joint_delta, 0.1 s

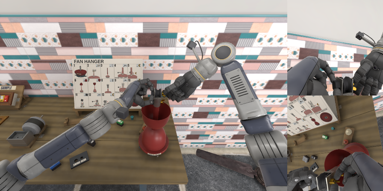R joints 27 77 -39 70 93 -105 88, 523 -70 1089, -42 86 -29, 56 -1 -83, 1, tips 17 35 106, 18 58 108, 7 44 65, -10 42 58, -22 41 53. L joints 41 61 -78 110 10 -25 89, 537 -38 1087, 38 -83 -41, -74 -1 -67, 5, tips 19 -32 106, 19 -60 108, 6 -45 62, -10 -43 56, -22 -42 51. Torso joints 503. Base. Head 0 36. Camera 122 0 1380, 81 0 -59, 0 -100 0

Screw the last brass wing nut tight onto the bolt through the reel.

R519507471510520525491499t500499500i500501500m500500500r500500501l500500500 L494502503500504485504495t501485493i502515491m500500500r500501500l500500500 B500500500
